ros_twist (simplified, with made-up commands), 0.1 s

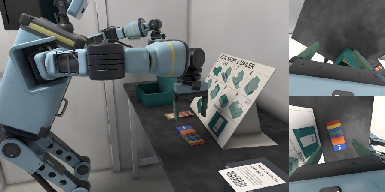R 558 -407 917, 0 0 -100, -100 -3 0, 94. L 621 290 1032, 1 0 -100, 43 -90 1, 110. Base. Camera 248 -1120 1235, 19 94 -30, 98 -21 -5

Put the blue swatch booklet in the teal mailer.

right_twist: {linear: {x: -0.005, y: -0.013, z: -0.141}, angular: {x: 0.00, y: 0.00, z: 0.09}}
right_gripper: {position: 0.094}
left_twist: {linear: {x: 0.000, y: 0.000, z: 0.000}, angular: {x: 0.00, y: 0.00, z: 0.00}}
left_gripper: {position: 0.110}
cmd_vel: {linear: {x: 0.000, y: 0.000}, angular: {z: 0.00}}
